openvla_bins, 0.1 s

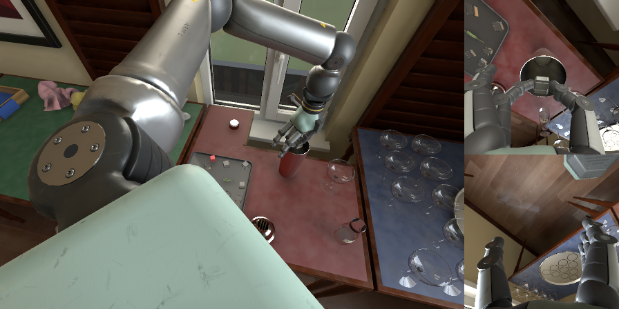R 625 454 156, 0 60 80, -62 -63 47, 126, tips 0 -75 145, 23 74 147, 0 74 147, -23 74 147. L 219 -42 714, -1 60 80, 92 -31 24, 19, tips 0 19 144, 23 -78 144, 0 -18 146, -23 -78 144. Base. Head 52 53. Camera 1480, 0 -60 -80

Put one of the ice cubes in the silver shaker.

128 128 128 128 128 128 255 128 128 128 128 128 128 128 128 128 128 128 128 128 128 128 128 128 128 9 128 130 129 128 128 128 128 124 129 128 128 128 128 128 128 128 128
